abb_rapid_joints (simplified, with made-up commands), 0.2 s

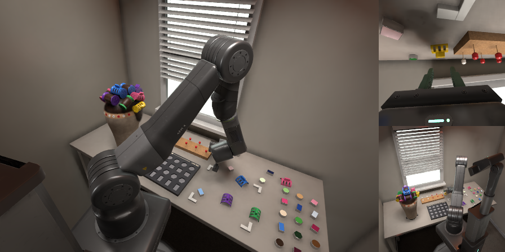R joints 46 54 97 112 40 33, 541 -266 71, 83 1 -55, 0 100 0, 42. Torso joints 433. Base. Camera -203 -259 672, 81 19 -56, 26 -96 6
MoveAbsJ [45.6,54.3,96.9,111.9,40.2,32.6], v10, fine, tool0;
g_MoveTo 41.6;
Set_torso [432.8];
Set_base [0.0,0.0,0.0];

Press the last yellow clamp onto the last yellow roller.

MoveAbsJ [45.8,56.4,96.3,112.7,40.7,30.4], v80, fine, tool0;
Set_base [0.0,0.2,0.0];
